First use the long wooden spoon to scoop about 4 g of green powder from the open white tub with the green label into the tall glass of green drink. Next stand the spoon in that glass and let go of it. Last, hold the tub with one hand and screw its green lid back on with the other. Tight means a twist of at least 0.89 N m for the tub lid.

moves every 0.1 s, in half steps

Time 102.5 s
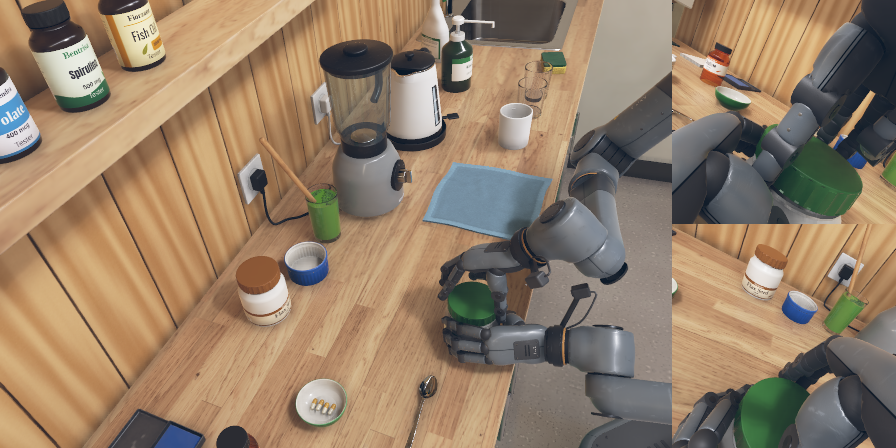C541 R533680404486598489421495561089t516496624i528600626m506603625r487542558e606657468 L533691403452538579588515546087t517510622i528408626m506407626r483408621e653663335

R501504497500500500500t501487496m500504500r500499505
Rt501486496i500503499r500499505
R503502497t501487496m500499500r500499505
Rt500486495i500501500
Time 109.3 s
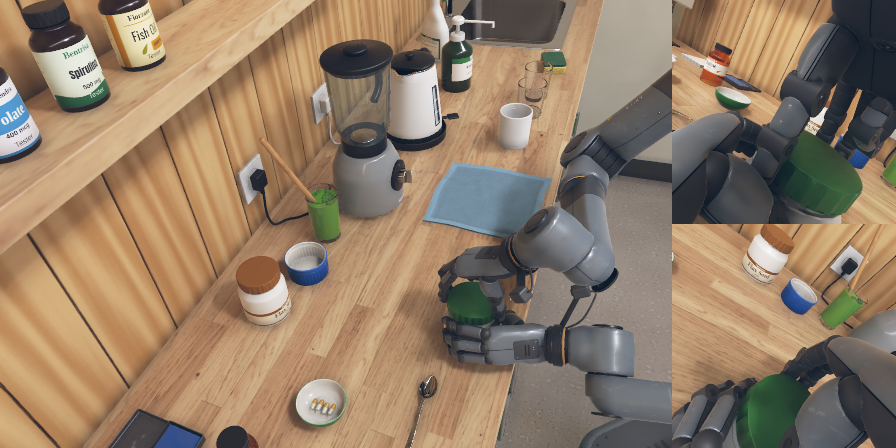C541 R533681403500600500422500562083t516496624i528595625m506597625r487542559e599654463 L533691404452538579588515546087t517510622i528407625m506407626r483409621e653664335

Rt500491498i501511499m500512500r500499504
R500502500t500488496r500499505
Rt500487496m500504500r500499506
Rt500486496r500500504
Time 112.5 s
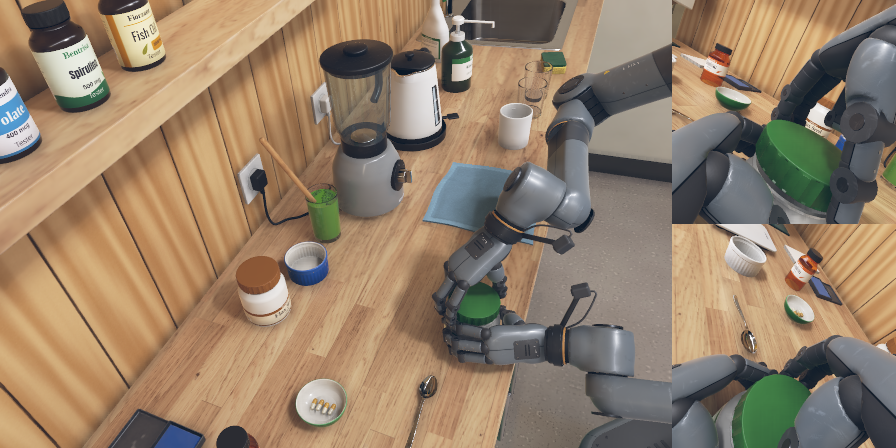C541 R533680403499600500408499462088t517490623i528596624m506593625r487540567e601640491 L533691404452538579587515546087t517510622i528408625m506407626r483409621e653664336

hold
hold
Rt500512503m500496500
Rt500528504i499486501m500488499r500500497
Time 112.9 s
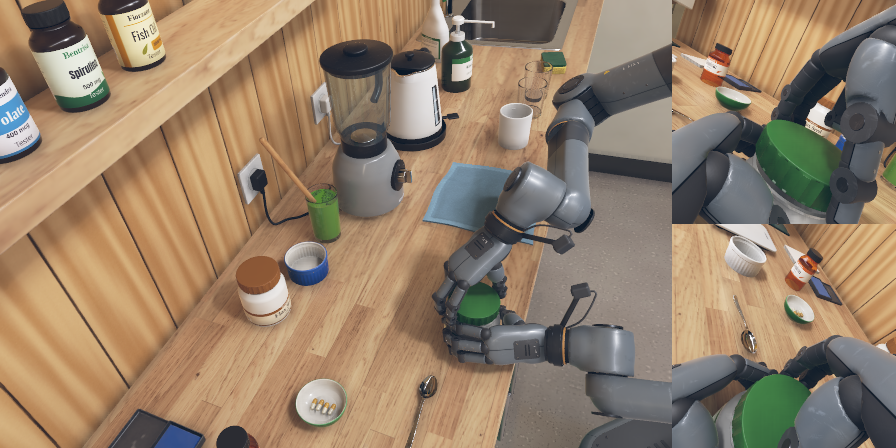C541 R533680403499600500408499462087t517491623i528596624m506593625r487540567e601640491 L533691404452538579587515546087t517510622i528408625m506407626r483409621e653664336

Rt501543502i498478501m500480498
R502504499500502500500t502544500i498475501m500477497r500500497
R499506498500514500500i498477500m500476496r500500497
R499506498501530497500m500475496r500500497
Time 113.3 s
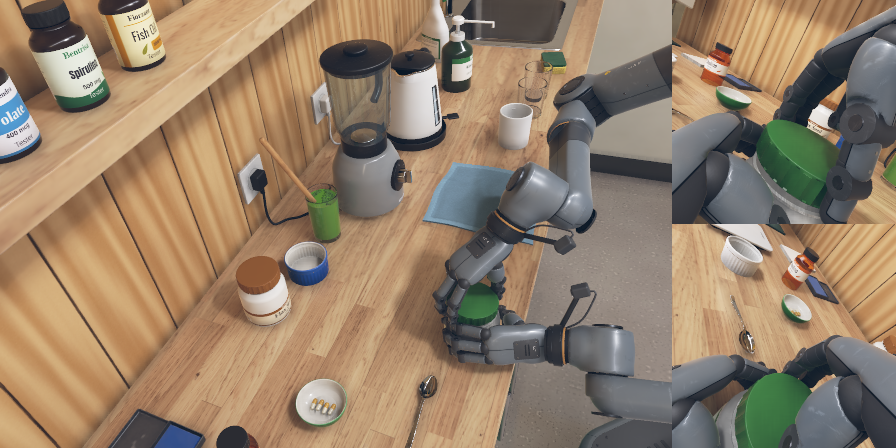C541 R533680403499600499406498466079t515498625i528593625m506594625r487540563e602641490 L533691404452538579588515546087t517510622i528407625m506407626r483409621e653664336

R498504501501550497500r500500497
R496504501502564499500t504539499r500500497
R496504500502570499500
R497500499502572499500r500501497e487528432
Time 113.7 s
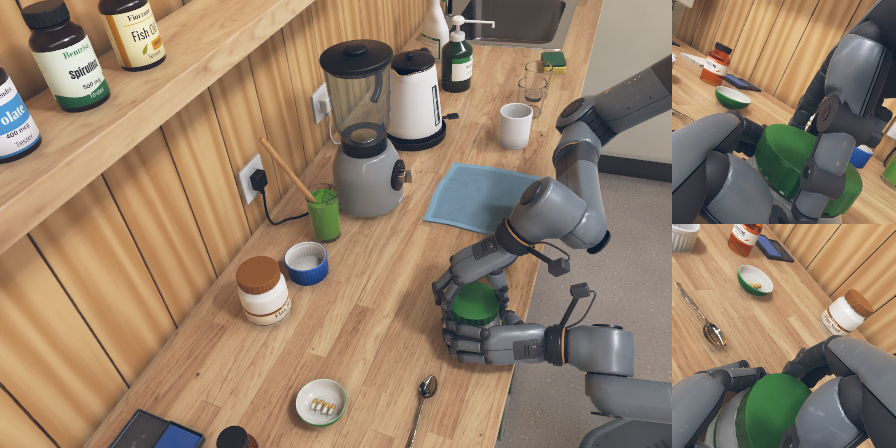C541 R533681403500600500400500508078t515498624i528592625m506594625r487540559e601648480 L533691404452538579588515546087t516510622i528407625m506407626r483409621e653664335

R497496499501572502500
R497496499501570504500
R498496501501558504500t507539500r500501499
R500496500501544502500t506529501i499484500m500480497
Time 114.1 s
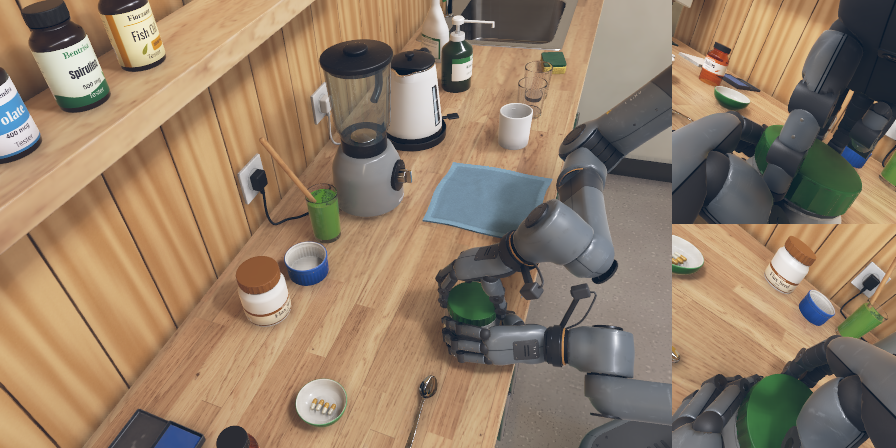C541 R533681403500600499415501553078t513499624i528592625m506594625r487542557e599653467 L533691403453538580588515545087t516510622i528407625m506407626r483409621e652663334

R500496500503524501500t502510502i500495501m500493500
R500496500t499500500i500501500m500501500r500499501
Rt499499500i500501500m500501500
R500498500501502502500t499498500i500501500m500501500
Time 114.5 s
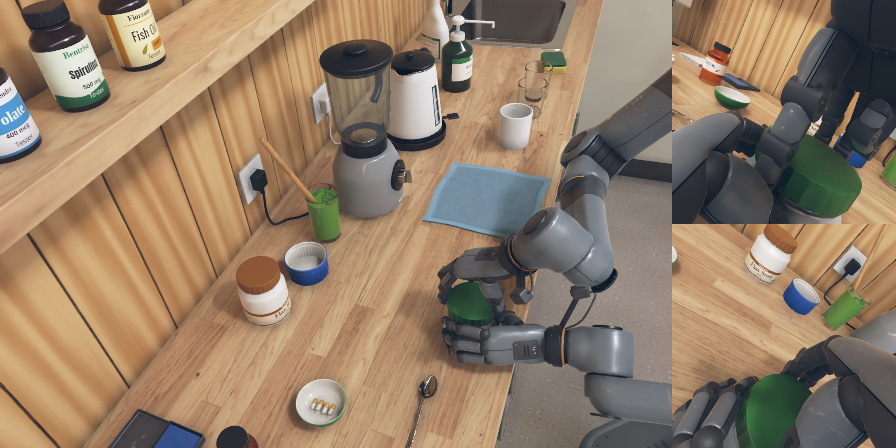C541 R533681403500600500421500561082t514497624i528595625m506596625r487541557e599654463 L533691404453538579588515545087t517510622i528407625m506407626r483409621e652663334

Rt500497499i500501500m500501500
R500500500t500493498i501506500m500507500r500500501
Rt502489497i501511498m500511499r500499505
Rt503487497i501508499m500509500r500499506
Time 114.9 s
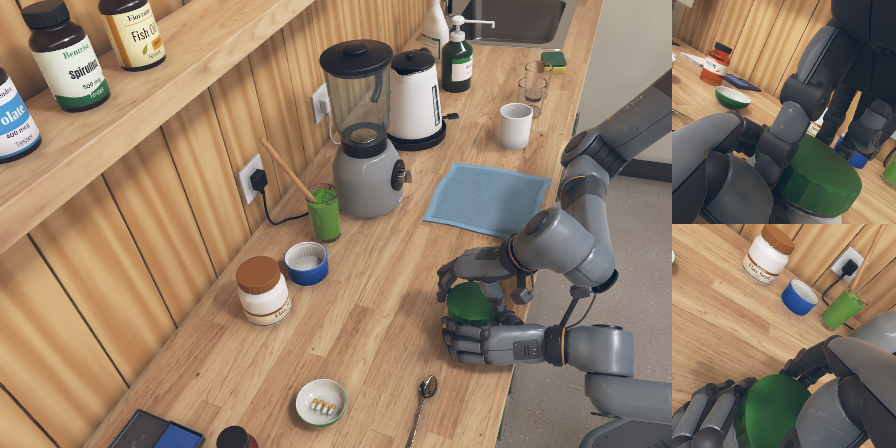C541 R533681404499600501421499562090t514496624i529601625m506603625r487541559e599654463 L533691403452538579588515546087t517510622i528407625m506407626r483409621e653663335

Rt503486496m500503499r500499506
Rt503485495r500500504
Rt503485495m500499500r500500503
Rt502484494
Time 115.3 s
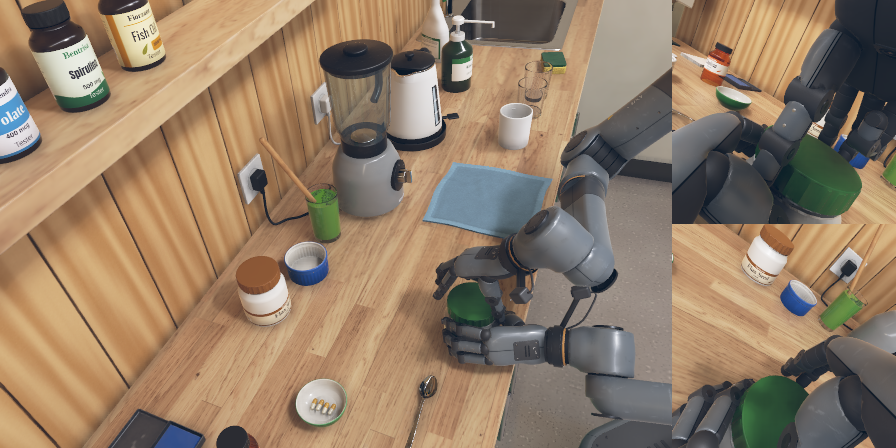C541 R533681404499600501421498562096t517493624i529605624m506606624r487540566e599654463 L533691403452538579588515546087t517510622i528407625m506407626r483409621e653663334

Rt502484493
Rt501483493
Rt501483493
R503502497499498496500t500482492
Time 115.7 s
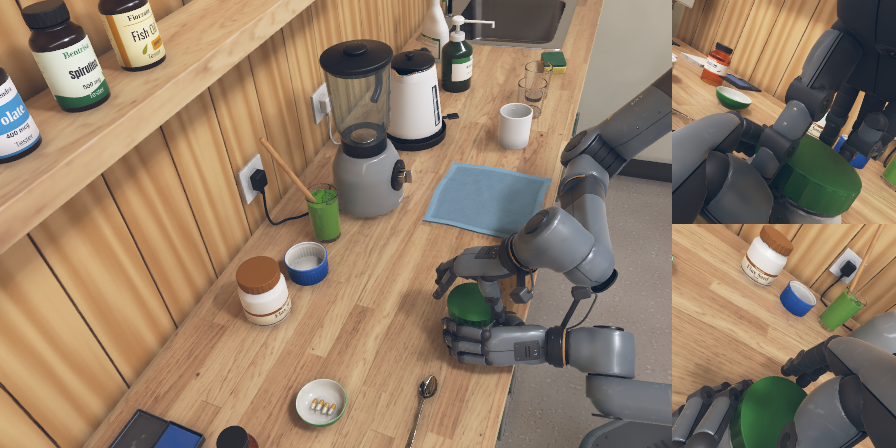C541 R532681404498600501421498562096t519491623i529605624m506606625r487540566e599654463 L533691403452538579588515546087t517510622i528407625m506407626r483409621e653663334

R503502497499480496500t499482492
R502502495499458496500t499481492e500488545
R505504496499434496500t497481491
R506504500499416496500t494480491
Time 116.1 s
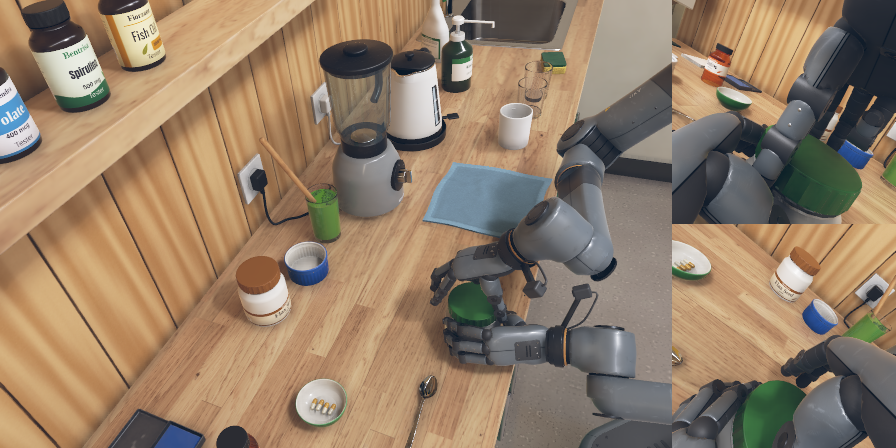C541 R532681403499600500407499538096t525491623i529605624m506606625r487540566e599651472 L534692403452538579587515546087t517510622i528407625m506407626r483409621e654664335

R509506501500404496500
R511506502502404495500t489478490e512452587
R511508506501418497500t486474489e509452574
R503504503497440499500t491494497i500498501m500498500e507462551
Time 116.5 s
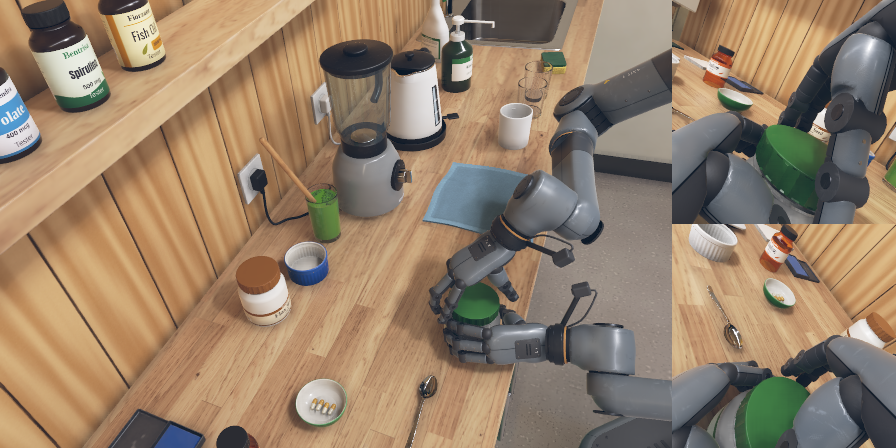C541 R533681403499600501403500475096t518474616i529605624m506606625r487540566e601643488 L533692404451538578587516547087t518510622i528407625m506407626r483409621e654664337

R500500500499468498500t498510505i500495501m500495500
Rt500510504
R500500500i499494500m500495500 Lt502457503r500507500
Ri499494500m500495500
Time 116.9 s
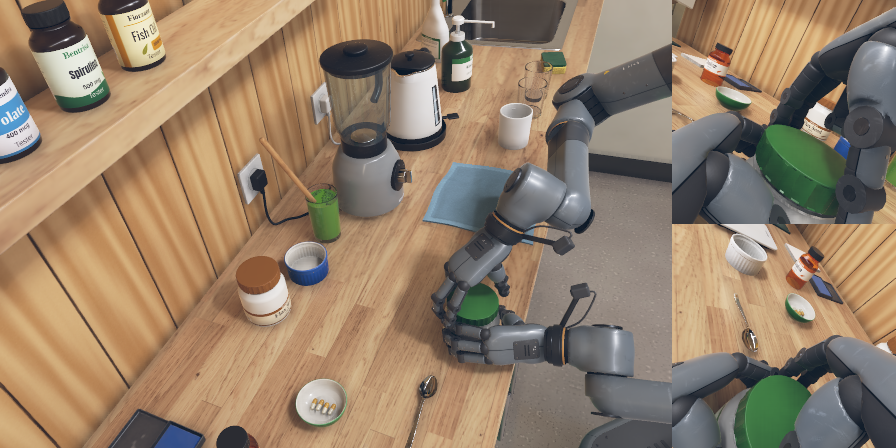C541 R533681403500600500408500462096t516485621i529602624m506601625r487540566e601640491 L533691403452538579587515546087t518510622i528407625m506407626r483409621e653663335

Ri499493501m500495500
Ri499492501m500495500
Ri499492501m500495500
Rm500495500
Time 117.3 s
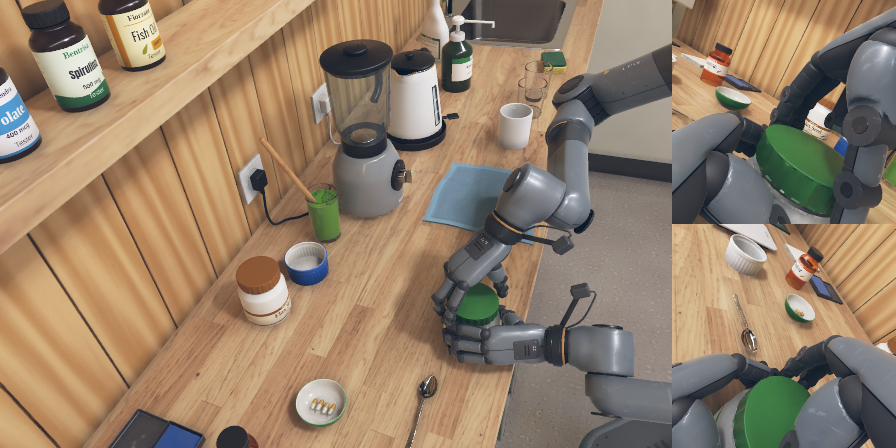C541 R533681403500600500408500462093t517487622i528598624m506595625r487540566e601640491 L533692404452538579587515546087t518510622i528407625m506407626r483409621e653663335

Ri499492501m500495500
Rm500499500
Ri499492501m500501500
Rm500501500
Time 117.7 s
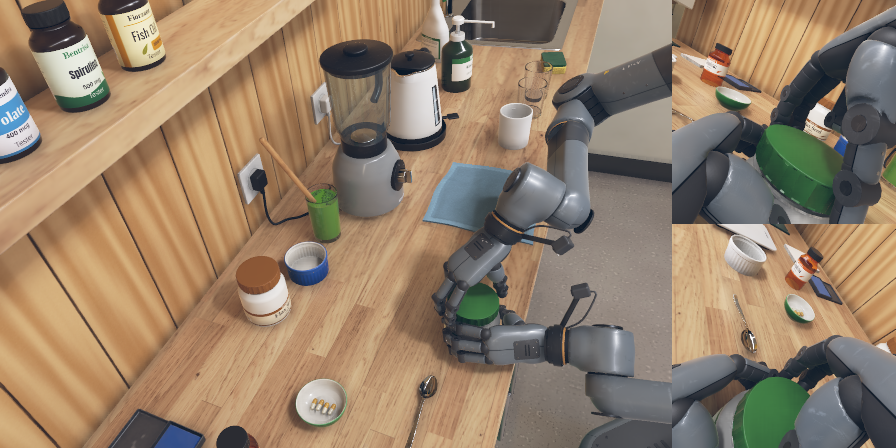C541 R533681403500600500408500462092t517487622i528597624m506593625r487540566e601640491 L533692404452538579587515546087t518510622i528407625m506407626r483409621e653663335

hold
hold
hold
Rt500511503i500495501m500498500
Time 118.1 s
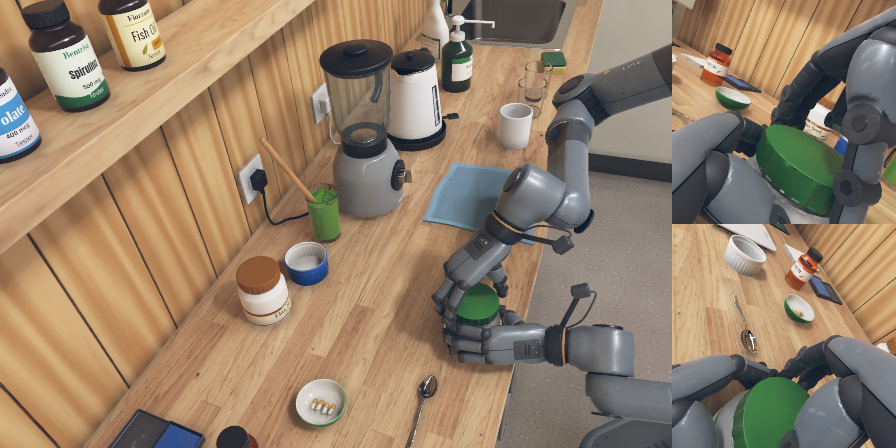C541 R533681403500600500408500462092t517487622i528597624m506593625r487540566e601640491 L533692404452538579587515546087t518510622i528407625m506407626r483409621e653663335

Rt500524504i499489501m500491499r500501498 Lt503457503
Rt500510502i499493501m500495500r500501500
Rt500501500m500501500r500500501
Rt500499500
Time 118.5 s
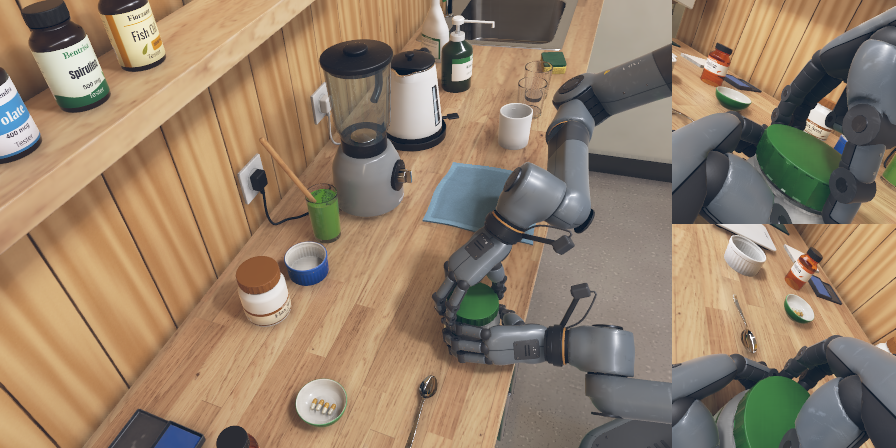C541 R533681403499600500408499462084t517494623i528597624m506593625r487541566e601640491 L533692404452538579587515546087t519510623i528407625m506407626r483409621e653663335

hold
hold
hold
hold
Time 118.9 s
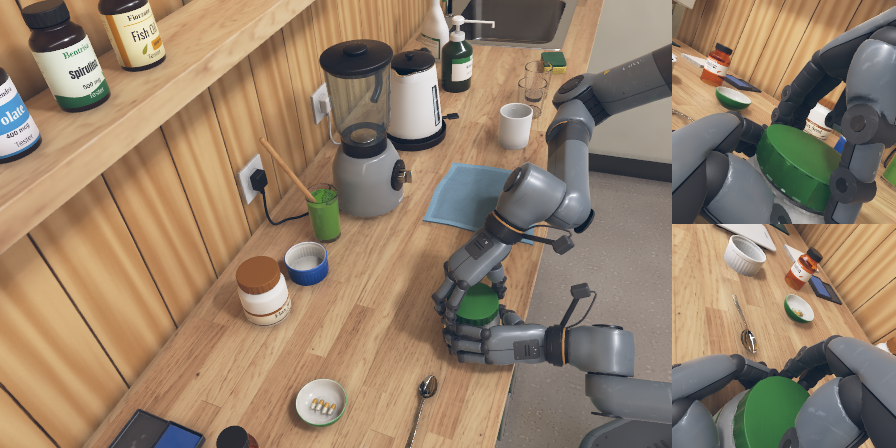C541 R533680403499600500408499462086t517492623i528596624m506594625r487540567e601640491 L533692404452538579587515546087t519510623i528407625m506407626r483409621e653663335

Ri500496501
Rt500518503i499490502m500492500r500500498
Rt501534502i499481501m500484498r500500497
R502504499500502500500t502545499i498475500m500479497
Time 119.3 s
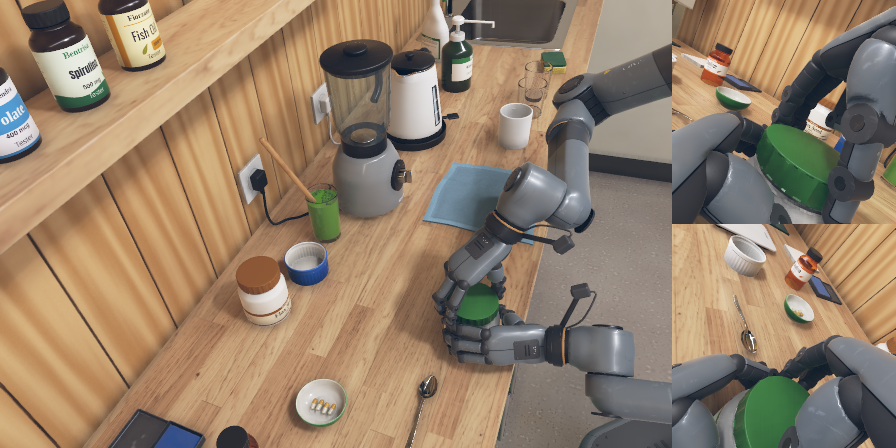C541 R533680403499600500408499462082t517496624i528596625m506593625r487540565e601640491 L533692403452538579587515546087t520510623i528407625m506407626r483409621e653663335

R500506500500514500500i498475500m500478497r500500497
R500506500502528499500m500477497r500500497 Lt499457502
R498506501501548497500m500476496r500500497
R496506501501564497500r500500497
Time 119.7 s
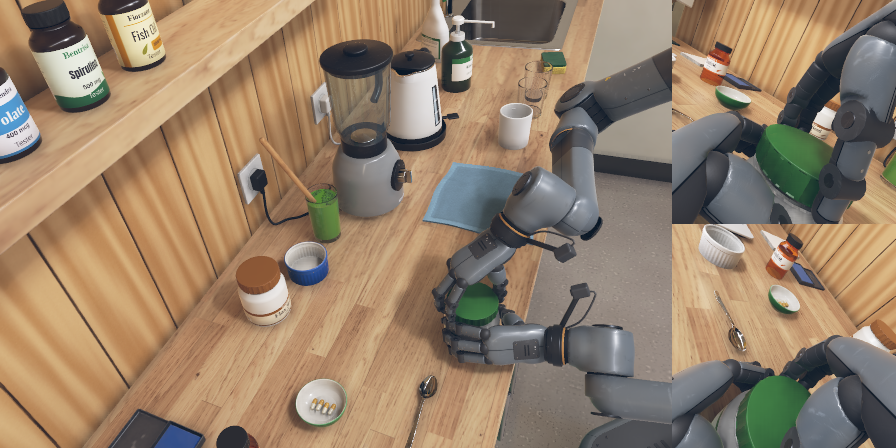C541 R533680403499600499402499481078t514499624i528592625m506594625r487540562e602644487 L533691404452538579588515546086t519510623i528407625m506407626r483409621e653663335

R496504501502572499500t505541498i499480500r500500497
R498504501502572499500e487530432
R498504501502574499500t506541498r500501498
R498504501502572499500
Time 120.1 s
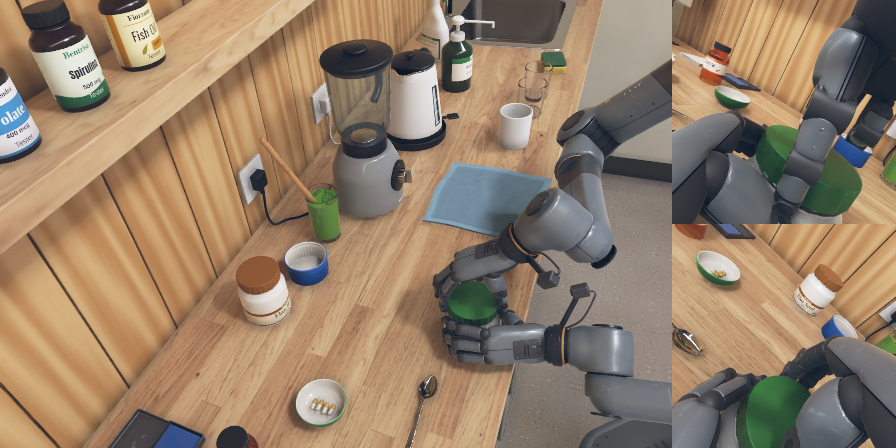C541 R533681403499600499404499527078t514499624i528592625m506594625r487540559e600651473 L533691404453539579588515545086t519510623i528407625m506407626r483409621e653663335

R500502500502558499500
R500502500501542497500r500501499
R501502502499524498500
R503502501499510498500
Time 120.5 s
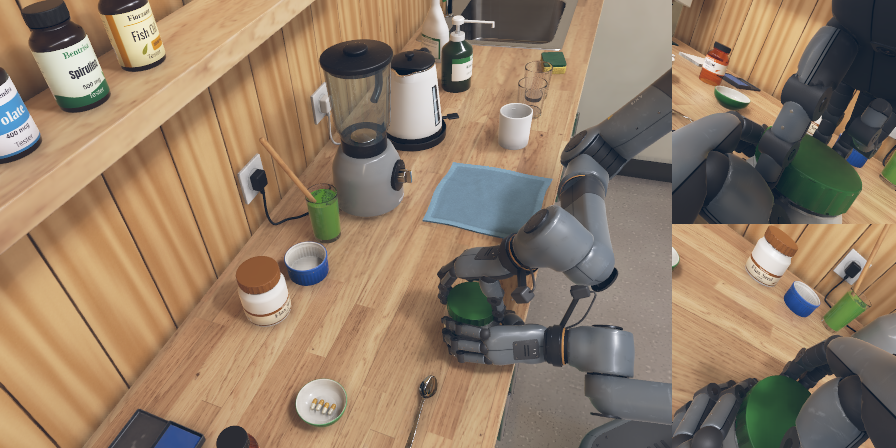C541 R533681403499600500421499561078t515499624i528592625m506594625r487542557e599654464 L533691404453539579588515545087t518510622i528407625m506407626r483409621e653663335

hold
hold
Rt504530500i499485500m500481498r500501499
Rt501510501i500495500m500494500r500501500
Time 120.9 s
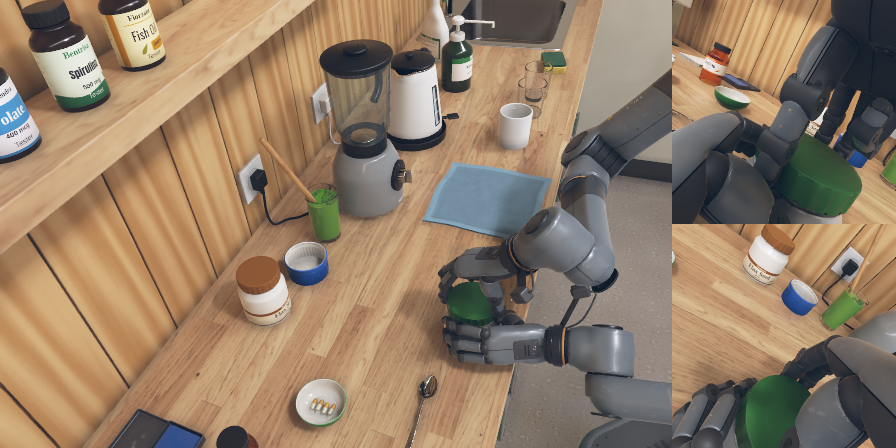C541 R533681404499600500421499562078t516499624i528592625m506594625r487542557e599654463 L533691404453539579588515545087t518510622i528407625m506407626r483409621e653663335

Rt500499500i500501500m500501500r500499500
Ri500501500m500501500r500499501
Rt500498500i500501500m500501500
Rt500498500i500501500m500501500
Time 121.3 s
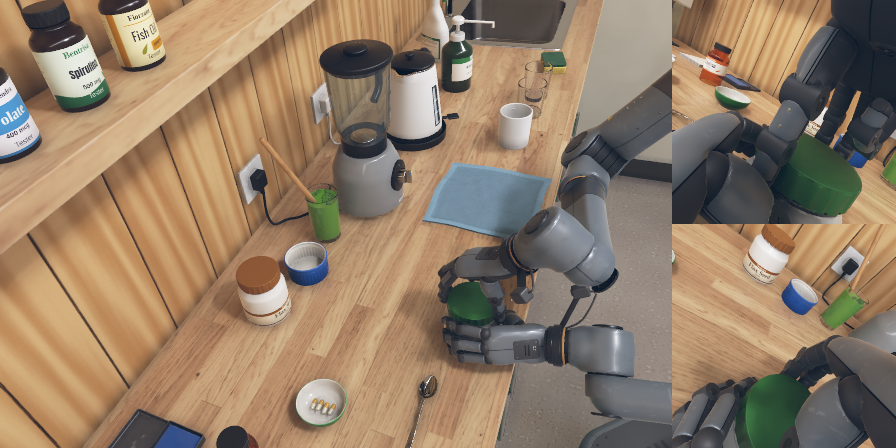C541 R533681404499600500421500562082t516497624i528595625m506597625r487542557e599654463 L533691404452538579588515546087t518510622i528407625m506407626r483409621e653663335

Rt500494498i501506500m500507500r500500501
Rt500490497i501511499m500511500r500499505 Lt502457503m500527495
Rt500488496i501509499m500509500r500498506
R499500498t500487496i500504499m500503500r500499506
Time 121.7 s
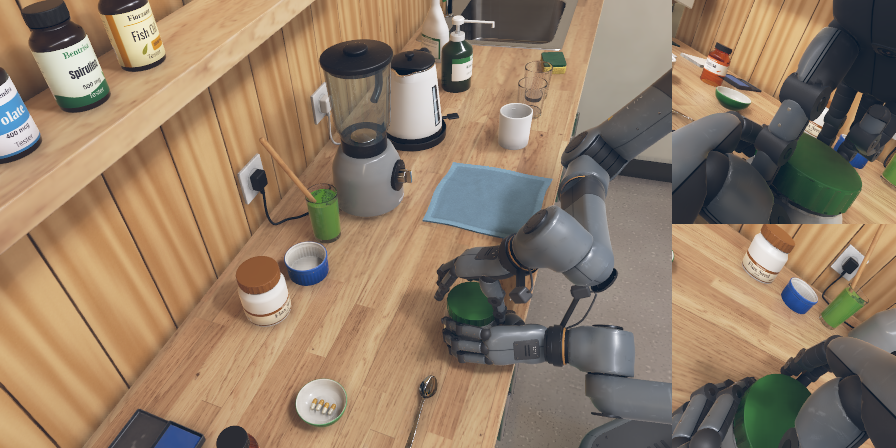C541 R533681404500600500422500562095t517495624i529606624m506606625r487541562e599654463 L533692403452538579588515546087t519510622i528407625m506407626r483409621e653663335

Rt500486496r500500504
Rt499486495r500500503
Rt499486495
Rt498486494
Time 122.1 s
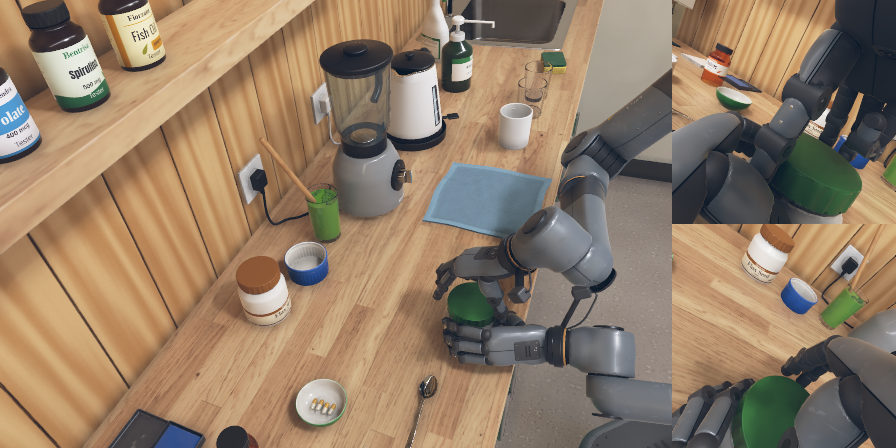C541 R533681404500600500422500562096t518491623i529606623m506606625r487540566e599654463 L533692403452538579588515546087t519510622i528407625m506407626r483409621e653663335

Rt499488495
hold
Rt498489497
Rt498490497
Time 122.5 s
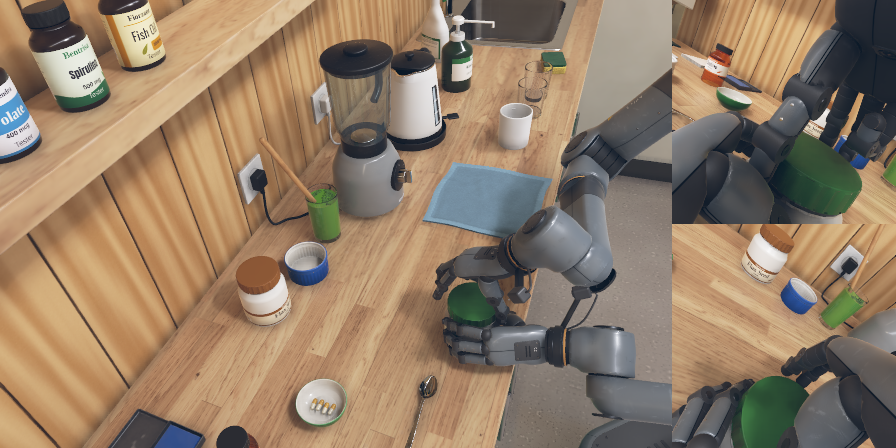C541 R532681404500600500422500562096t518491622i529606623m506606625r487540566e599654463 L533692403452538579587515546087t519510622i528407625m506407626r483409621e653663335

Rt498491497
hold
Rt497489496
Rt497488495
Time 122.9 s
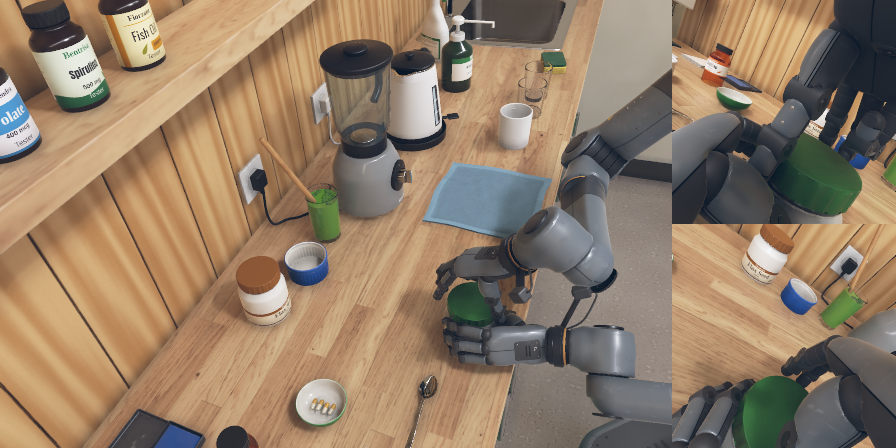C541 R533681404499600500422499562096t519492624i529606623m506606625r487540566e599654463 L533692403452538579587515546087t519510622i528407625m506407626r483409621e653663335

Rt497487495
Rt496486494
Rt496486494
Rt496485494
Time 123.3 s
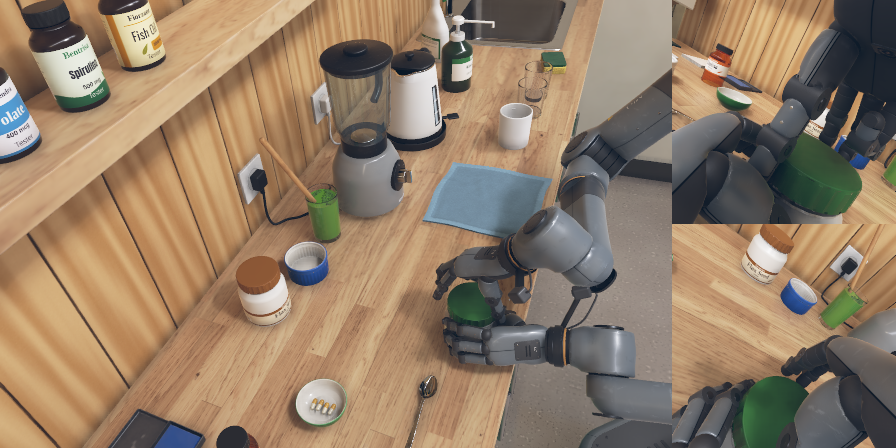C541 R532681404499600500422499562096t518491623i529606623m506606625r487540566e599654463 L533692403452538579587515546087t519510622i528407625m506407626r483409621e653664335

Rt496485493
Rt496484493
Rt495484493
Rt495484493
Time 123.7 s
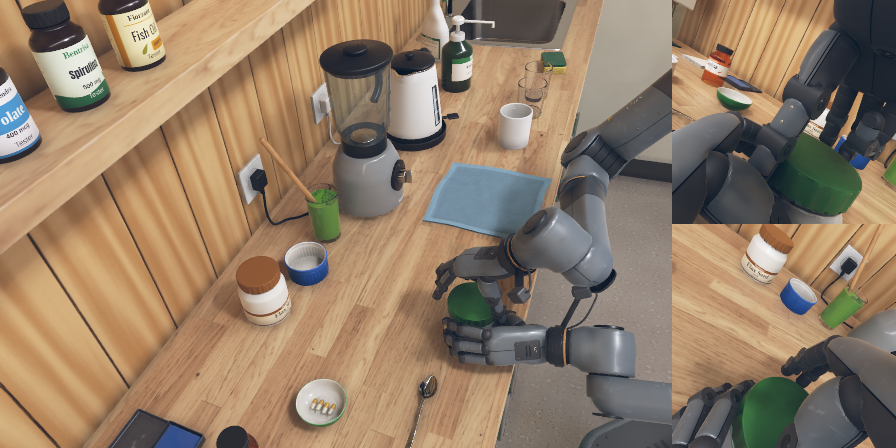C541 R532681404499600500422499563096t518490623i529606623m506606625r487540566e599654463 L533692403452538579587515546087t519510622i528407625m506407626r483409621e654664335

Rt495483492
hold
Rt495483492
hold
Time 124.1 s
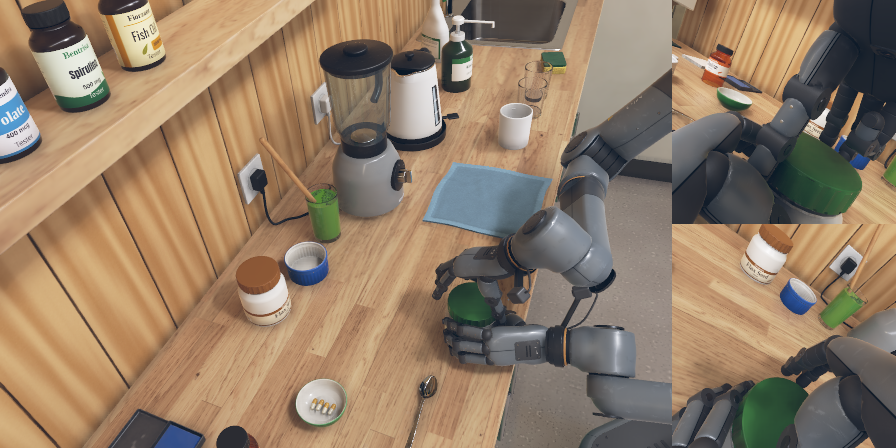C541 R532681404499600500422499563096t518489623i529606623m506606625r487540566e599654463 L533692403451538579587515546087t519510622i528407625m506407626r483409621e654664335

Rt494483492
hold
Rt494482491
hold
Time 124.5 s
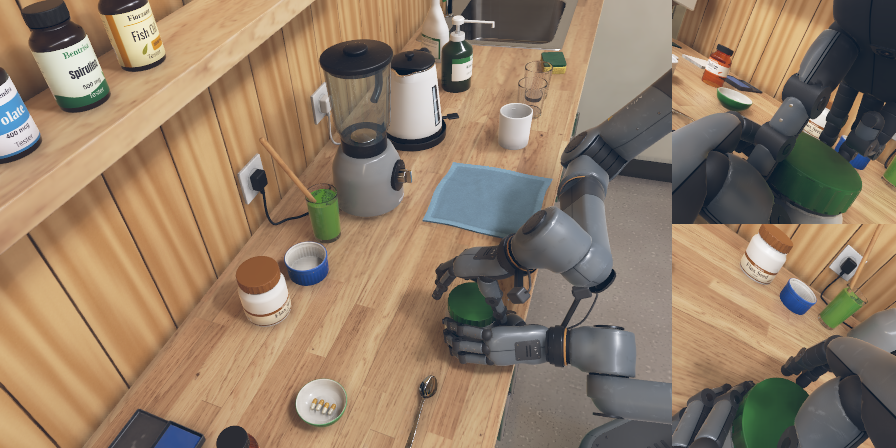C541 R532681404499600500422499563096t517488622i529606623m506606625r487540566e599654463 L533692403451538579587516546087t519510622i528407625m506407626r483409621e654664335

hold
hold
hold
hold
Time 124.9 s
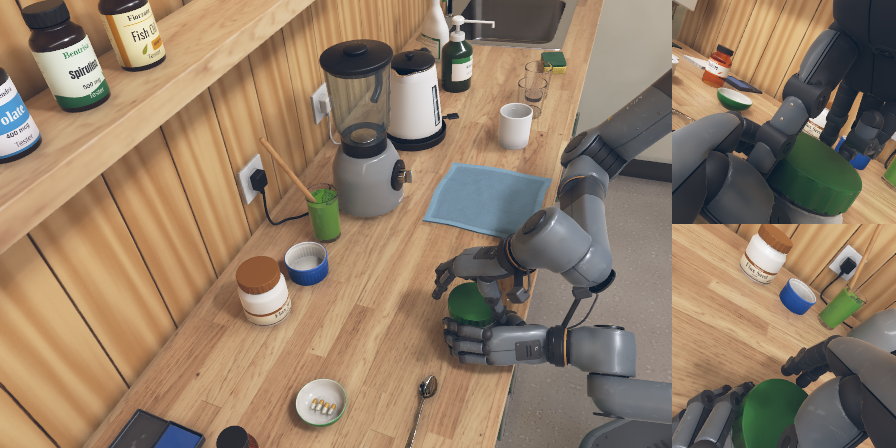C541 R532681404499600500422499563096t518488622i529606623m506606625r487540566e599654463 L533692403451538579587516547087t519510622i528407625m506407626r483409621e654664335

R505502496499494498500
R505502496499480498500e499492524
R507502497501460497500
R508502499501438497500t493484492
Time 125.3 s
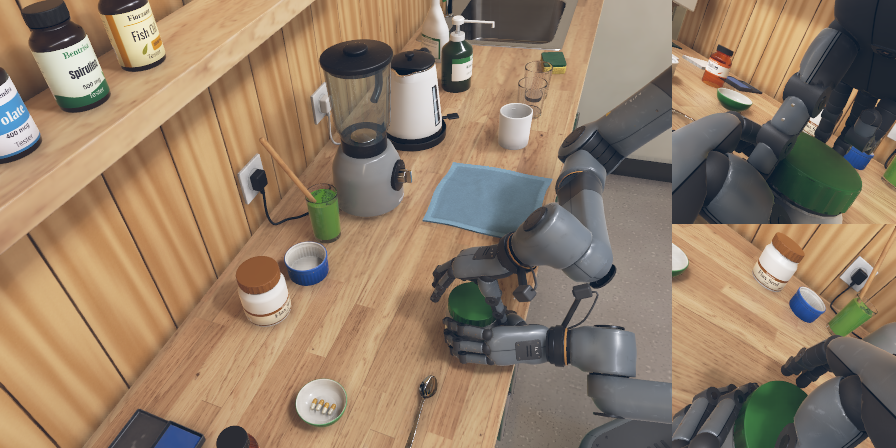C541 R532681403499600500415499552096t521488622i529606623m506606625r487540566e599652467 L534692403451538578587516547087t519510622i528407625m506407626r483409621e654664336

R508504499500420496500t490484492
R511506500500410496500t488484492
R510508505501410497500t485483491e514458587 Lt499457503
R509510507502426499500t484481491e511458573
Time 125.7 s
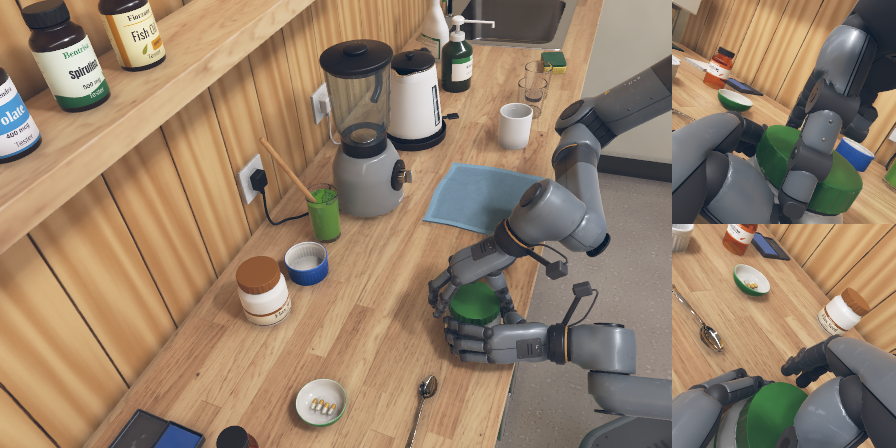C541 R533681403500600500400500496096t514480619i529606623m506606625r487540566e601646483 L533692403450538578586516548087t519511622i528407625m506407626r483409621e654664337

R501500502498446501500t499505502i499493501m500498500
R499500498500470500500t506515507i499491501m500495500
R500500500500490500500t507515507i499492501
Ri499493501m500495500 Lt501457503
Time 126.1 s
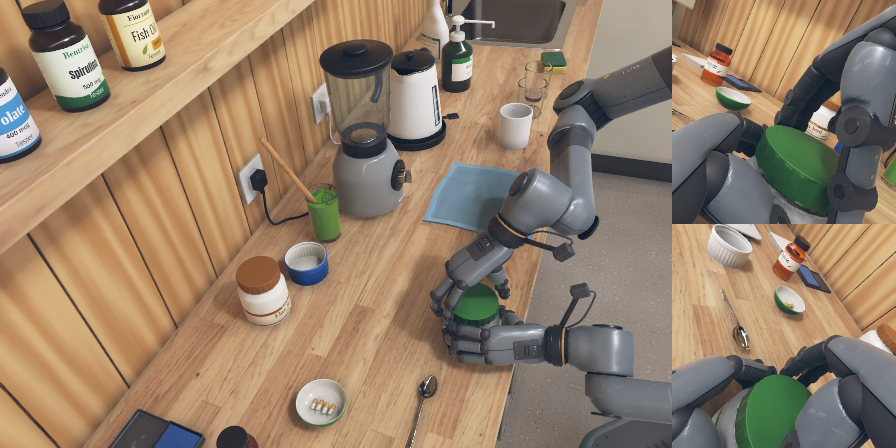C541 R533681403499600500404500471096t515487622i528600624m506602625r487540566e601642489 L533691403452538579587515546087t518511622i528407625m506407626r483409621e653663335

Ri499493501m500495500
Rt500504501m500495500
Rt500499500i499493501m500495500
R502502499t500499500m500495500 Lt503457503
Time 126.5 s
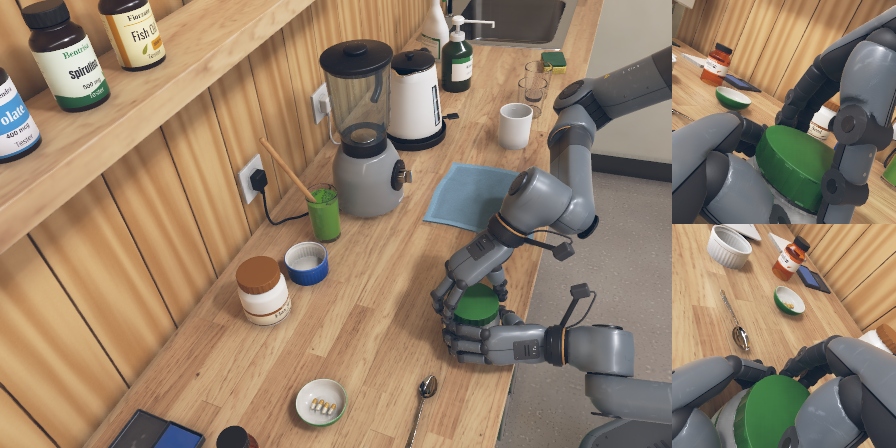C541 R533681403499600500404499471089t517491623i528598624m506596625r487540566e601642489 L533691403452538579588515546087t518510622i528407625m506407626r483409621e653663335

Rm500495500
Ri499493500m500495500
Rm500501500
Ri499493501m500501500
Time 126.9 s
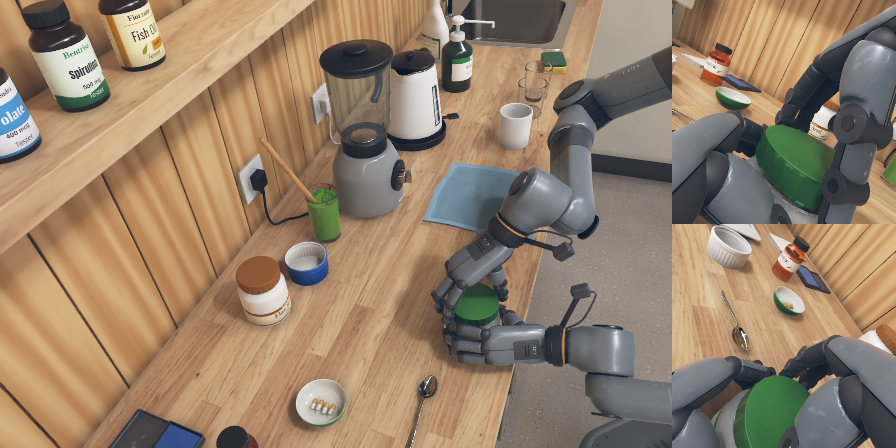C541 R533681403499600500404499471088t516490623i528596624m506593625r487540566e601642489 L533692403452538579588515546087t519511622i528407625m506407626r483409621e653663335

Ri499492501
hold
hold
hold
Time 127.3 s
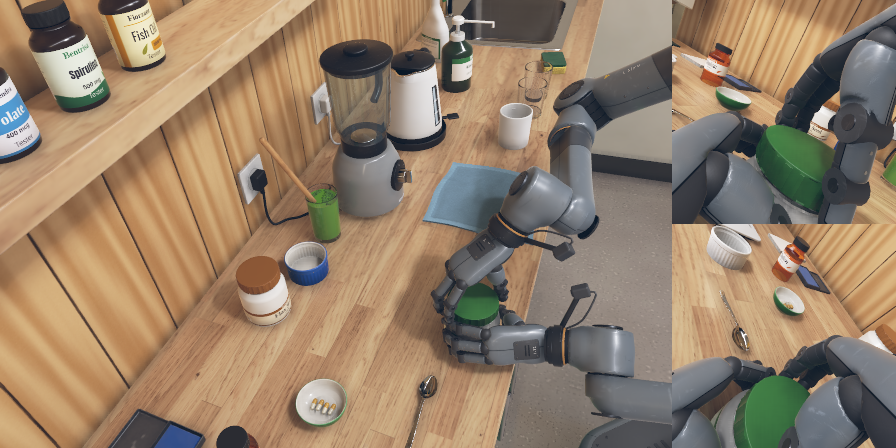C541 R533681403499600500404499472088t517490623i528595624m506594625r487540566e601642489 L533692403452538579587515546087t519511622i528407625m506407626r483409621e653663335

hold
hold
hold
hold
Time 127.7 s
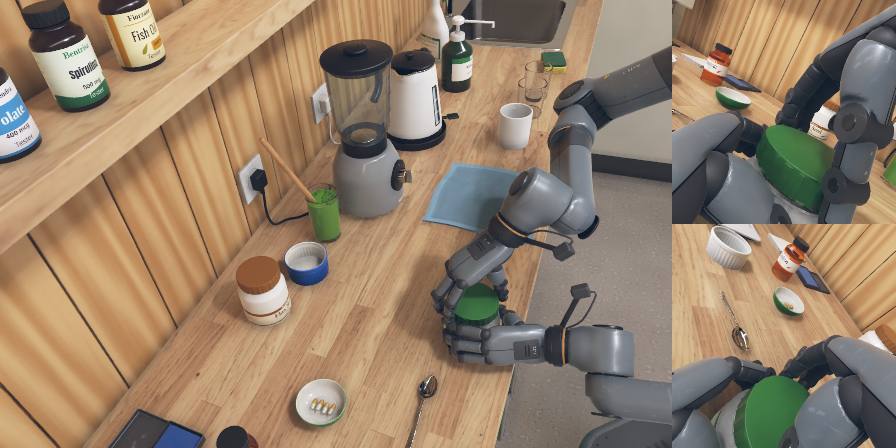C541 R533681403499600500404499472088t517490623i528595624m506594625r487540566e601642489 L533692403452538579587515546087t519511622i528407625m506407626r483409621e653663335

hold
Rt500511503m500496500
Rt501528504i499486501m500488499r500501498
Rt501543502i498478501m500481498r500500497
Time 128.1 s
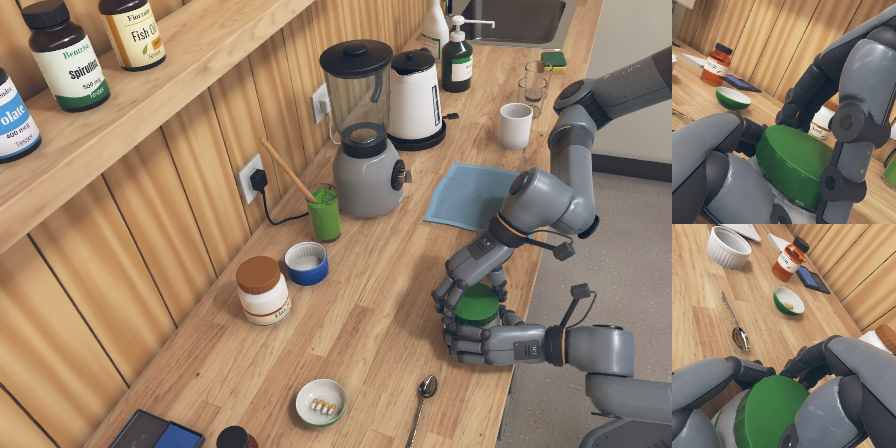C541 R533681403499600500404499471083t517494624i528594624m506594625r487540566e601642489 L533692403452538579587515546087t520510623i528407625m506407626r483409621e653663335

Rt502544500i498476500m500478497
R498506501501510497500i498475500m500477497r500500497
R498508501501522497500t502539499i498475499r500500497
R498508501502534499500
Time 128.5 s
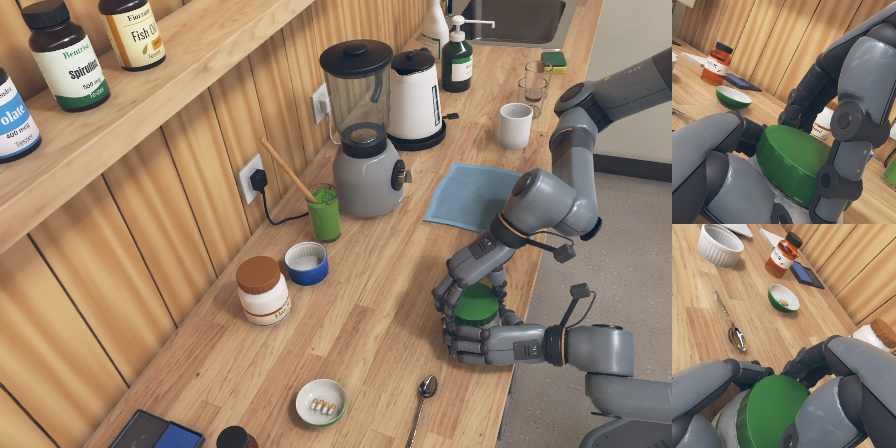C541 R533681403499600499402499479078t515499625i528593625m506594625r487540562e602643488 L533692403452538579588514546087t520510623i528407625m506407626r483409621e653663335

R498508501502544499500i498476499r500500497
R498506501501550497500
R498506501501550497500
R499506503502542499500t506539499r500501498
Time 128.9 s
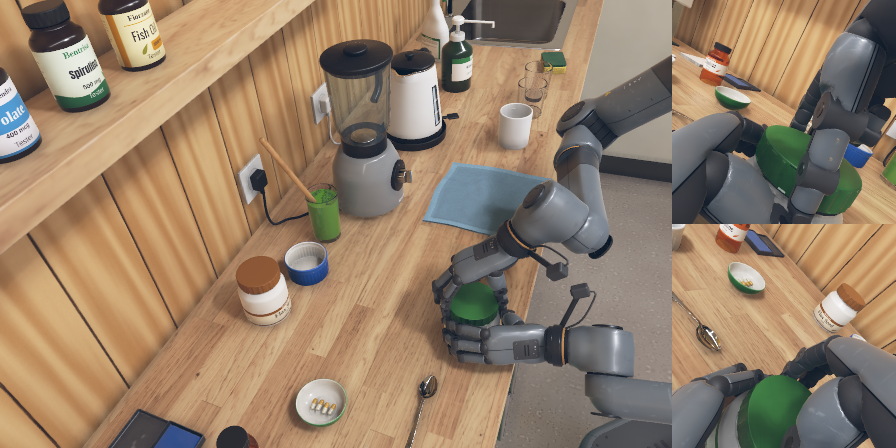C541 R533681403499600499400499508078t513499624i528592625m506594625r487540559e601649479 L533691404453539579588515545087t520510623i528407625m506407626r483409621e653663335

R499506503502532499500
R499504503501518497500
Rt508539499r500501499
hold
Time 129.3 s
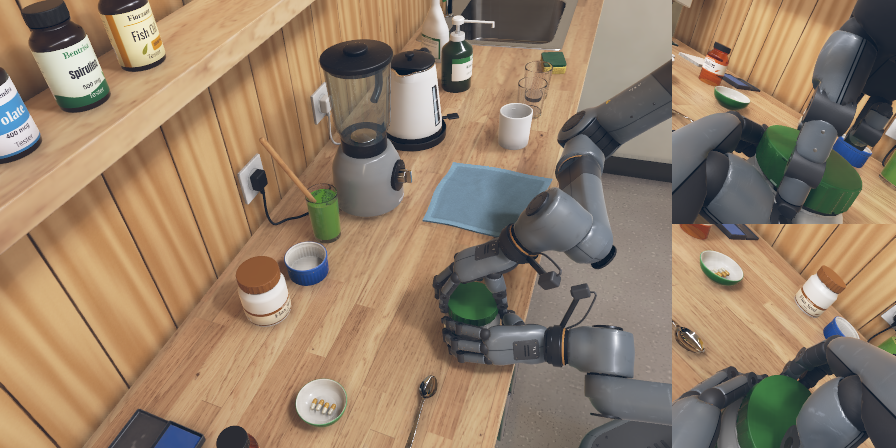C541 R533681403499600500403499525078t514499625i528592625m506594625r487542557e601650475 L533692404453538579588515545087t520510623i528407625m506407626r483409621e652663334

hold
R500506500500522500500e493504481
R500504500500540500500
R500504500501546497500
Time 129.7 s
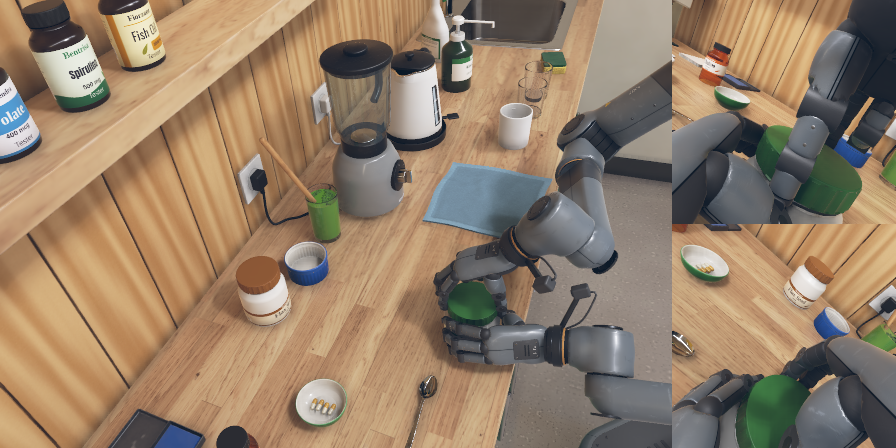C541 R533681403499600500407499538078t516499625i528592625m506594625r487542557e600651472 L533692404453538579588515545087t520510623i528407625m506407626r483409621e652663334

R500504500501544497500
R500504500500528500500
hold
hold
